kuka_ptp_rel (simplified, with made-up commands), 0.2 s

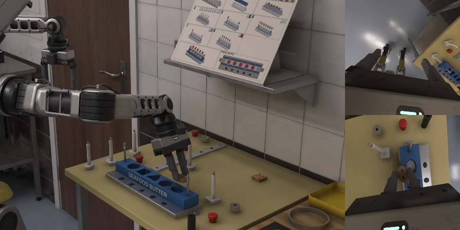R joints 66 114 -81 111 -108 81 112, 206 -616 85, -12 -38 -92, -94 35 -2, 28. L joints 118 5 -96 82 -62 91 -104, 401 -48 248, 0 0 -100, 0 -100 0, 110. Torso joints 434. Base. Camera -1106 -1205 757, 86 40 -32, 43 -90 0

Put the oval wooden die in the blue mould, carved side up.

R: PTP_REL {A1 -0.43, A2 2.79, A3 -1.82, A4 0.72, A5 0.76, A6 -1.56, A7 1.56}
R: GRIP(0.0)
L: PTP_REL {A1 0.03, A2 0.02, A3 0.01, A4 0.06, A5 0.01, A6 -0.01, A7 0.05}
